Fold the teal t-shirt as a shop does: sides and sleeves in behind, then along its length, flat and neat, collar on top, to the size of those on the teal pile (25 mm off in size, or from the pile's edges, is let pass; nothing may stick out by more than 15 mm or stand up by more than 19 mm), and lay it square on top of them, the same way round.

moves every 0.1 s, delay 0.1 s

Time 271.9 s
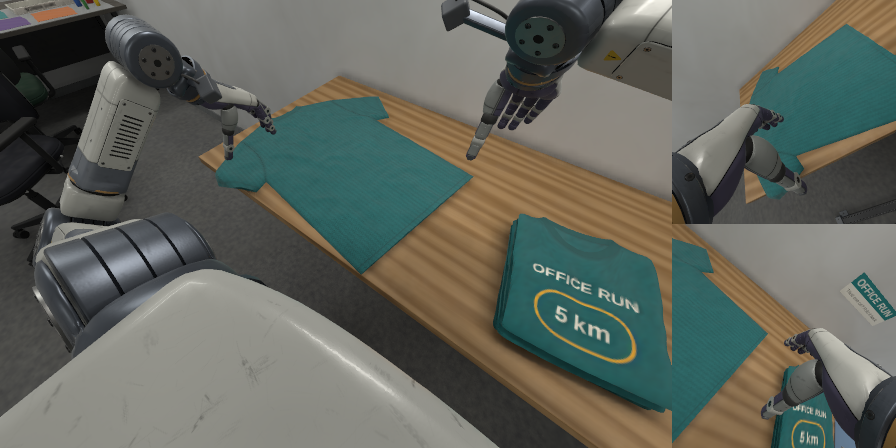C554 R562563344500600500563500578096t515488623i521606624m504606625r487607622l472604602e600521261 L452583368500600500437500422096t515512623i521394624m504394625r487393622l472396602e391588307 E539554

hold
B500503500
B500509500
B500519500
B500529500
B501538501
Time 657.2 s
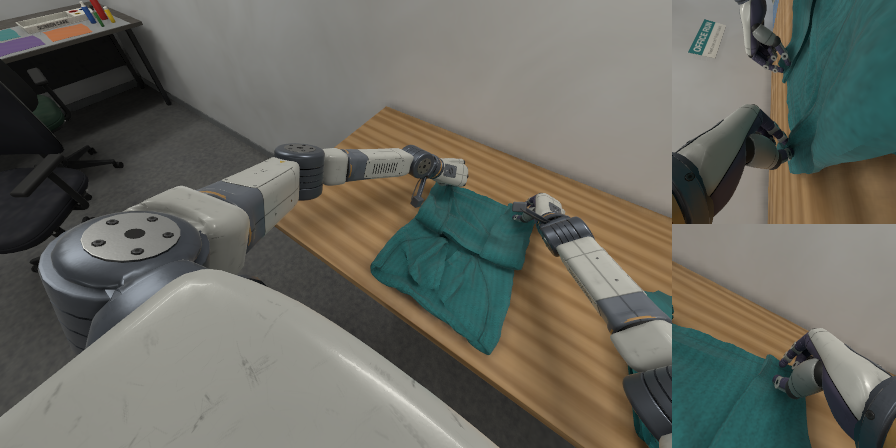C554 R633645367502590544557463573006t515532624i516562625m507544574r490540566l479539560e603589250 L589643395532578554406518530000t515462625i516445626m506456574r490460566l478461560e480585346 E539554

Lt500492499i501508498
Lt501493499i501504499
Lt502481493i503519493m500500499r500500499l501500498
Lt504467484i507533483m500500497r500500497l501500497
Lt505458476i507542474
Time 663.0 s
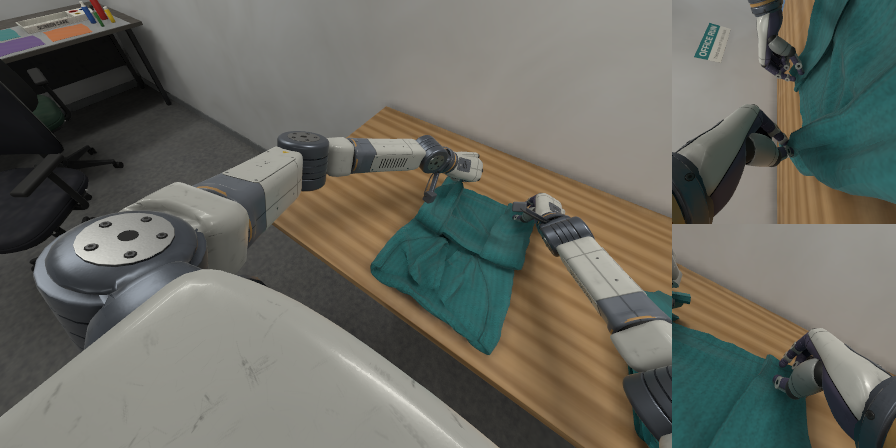C554 R633645367502590544557463573005t515532624i516562625m507544574r490540566l479539560e603589250 L595635391532578554406518530000t514461625i517447626m506455563r490457556l478458551e483580347 E539554

L510509495
L509509496
L509509495
L508509496
Rt500499501 L509509496
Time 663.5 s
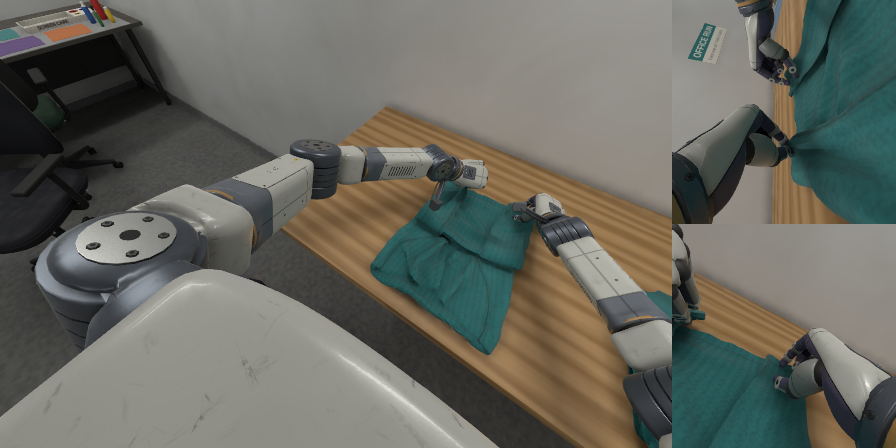C554 R633645367502590544557463573005t515532624i516562625m507544574r490540566l479539560e603589250 L600640389532578554406518530000t514461625i517447626m506455563r490457556l478458551e489583344 E539554

L509509496
L509510496
L508509496
hold
Rt500499500 L502502499
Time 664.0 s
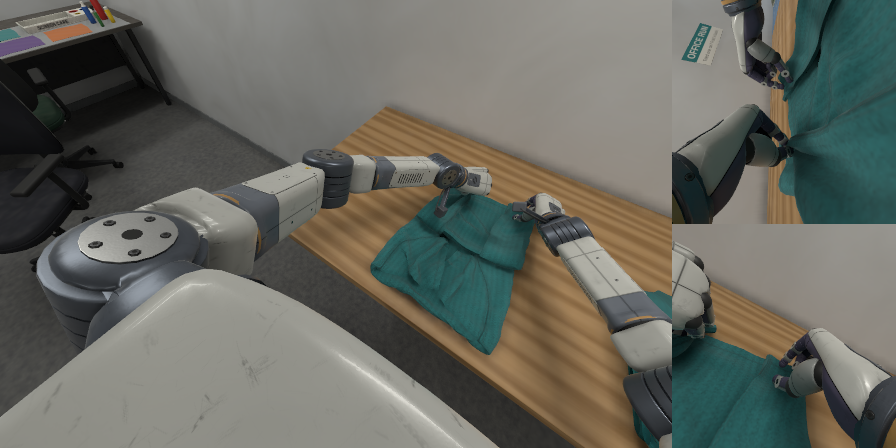C554 R633645367502590544557463573005t515532625i516562625m507544574r490540566l479539560e603589250 L604644387532578554406518530000t514461625i517447626m506455563r490457556l478458551e494585340 E539554

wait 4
Rt500499499
L501500500t505463480i507537478r500500501l500500501
L502500499t503480490i504520490m500501504r500501502l500500503
Rt500499500 L503500499t501502498i500497498m500500506r500501505l501502506
L503500499t501509499i499489499m500502508r500502505l501502507
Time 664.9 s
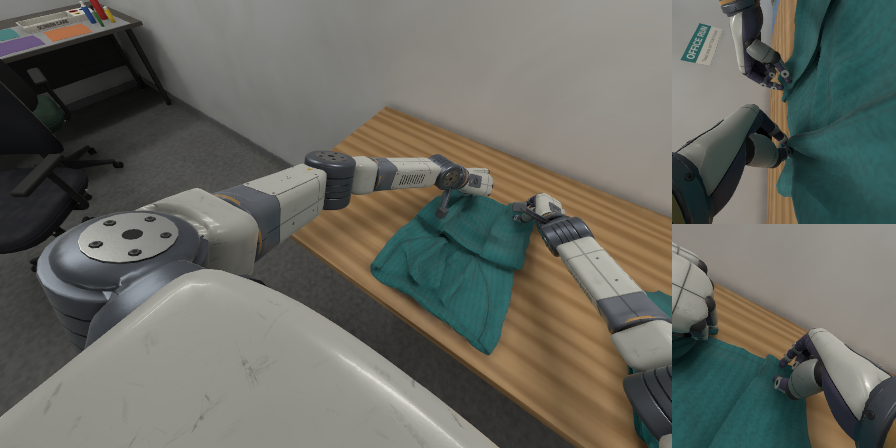C554 R633645367502590544557463573006t515532624i516562625m507544574r490540566l479539560e603589249 L604644386532578554406518530000t514462624i516446625m506456567r490458558l478459554e495585340 E539554

L503500499t501511500i499488500m500500503
Rt500499501 L503500499i498489500m500500502r500500502l501501503
L503500499t500503500i499496500m500500502r500500502l500500501
L502499499i499500500m500501503r500500502l500500501
R500499500 L502498499i500501501m500500502r500500502
